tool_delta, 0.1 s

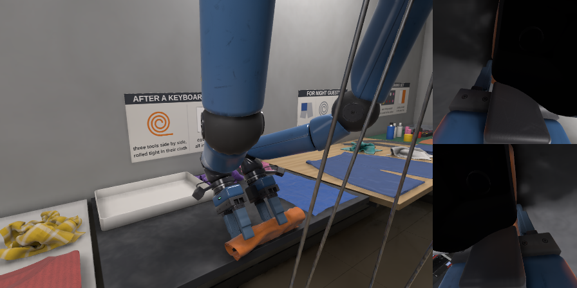R 155 350 592, 31 79 -52, -40 61 68, 48. L 54 350 532, 31 79 -53, 40 -61 -68, 50. Base. Camera 388, -1 20 98, 100 4 0

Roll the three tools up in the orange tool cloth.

R500509495492500500497 L500491495508500500500
